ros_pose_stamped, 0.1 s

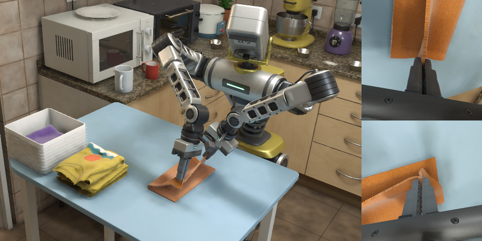R 491 51 65, 33 2 -94, 94 5 33, 4. L 312 32 57, 2 -48 -88, 4 -88 48, 3. Base. Camera 1507 774 906, -72 -52 -46, -61 79 6
right_pose: {position: {x: 0.4912, y: 0.0508, z: 0.0652}, orientation: {x: 0.680, y: 0.714, z: 0.123, w: 0.116}}
right_gripper: {position: 0.0037}
left_pose: {position: {x: 0.3117, y: 0.0319, z: 0.0566}, orientation: {x: 0.969, y: 0.020, z: 0.007, w: 0.246}}
left_gripper: {position: 0.0026}
base: {forward: 0.0000, left: 0.0000, turn_left: 0.000}

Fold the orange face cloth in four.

right_pose: {position: {x: 0.4912, y: 0.0604, z: 0.0460}, orientation: {x: 0.681, y: 0.711, z: 0.127, w: 0.121}}
left_pose: {position: {x: 0.3117, y: 0.0470, z: 0.0389}, orientation: {x: 0.967, y: 0.021, z: 0.005, w: 0.254}}
left_gripper: {position: 0.0000}
base: {forward: -0.0001, left: 0.0001, turn_left: 0.000}
